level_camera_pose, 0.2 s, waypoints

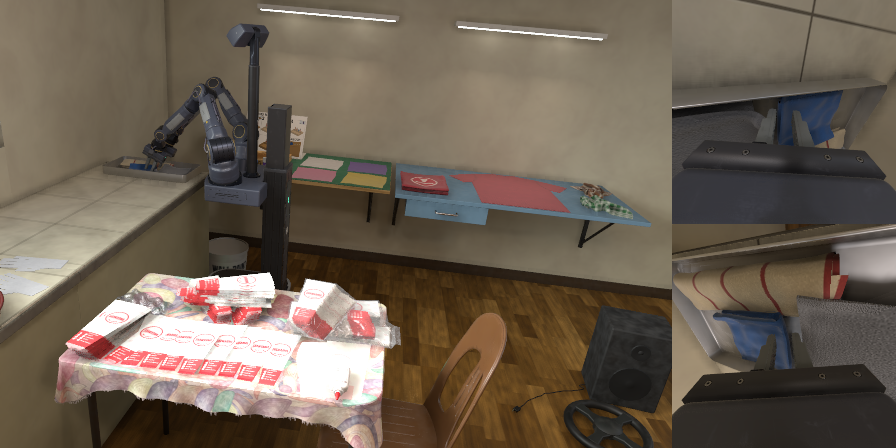R -911 772 2708, -43 90 -9, 90 42 -10, 22. L -922 771 2611, -40 90 18, -90 -42 10, 22. Base. Camera 823, 3 36 93, 100 -8 0
R272693927457590491590542490022 L269693903460590518410458510022 B500500500

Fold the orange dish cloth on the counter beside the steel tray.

R275679927457590491590542490022 L272679903460590518410458510022
